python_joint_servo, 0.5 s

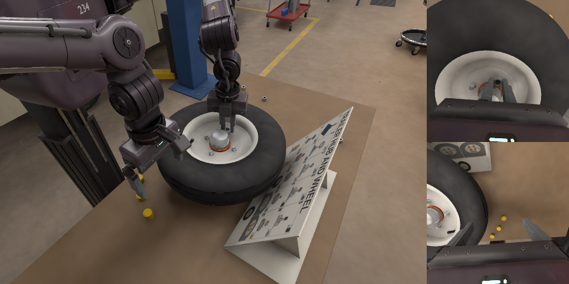R joints 128 44 -125 124 -69 19 0, 396 -179 249, -1 1 -100, -25 -97 -1, 110. L joints 113 22 -127 102 -58 14 84, 469 98 165, 1 0 -100, 100 10 1, 18. Torso joints 785. Base. Camera 624 -442 664, -25 66 -71, 95 32 -4
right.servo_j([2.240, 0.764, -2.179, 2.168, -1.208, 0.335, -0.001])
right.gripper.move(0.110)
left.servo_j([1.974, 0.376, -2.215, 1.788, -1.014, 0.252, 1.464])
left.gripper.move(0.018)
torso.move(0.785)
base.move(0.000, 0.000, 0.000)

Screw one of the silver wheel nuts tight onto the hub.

right.servo_j([2.240, 0.765, -2.180, 2.169, -1.208, 0.334, -0.001])
left.servo_j([1.974, 0.381, -2.226, 1.793, -0.998, 0.260, 0.306])
left.gripper.move(0.009)
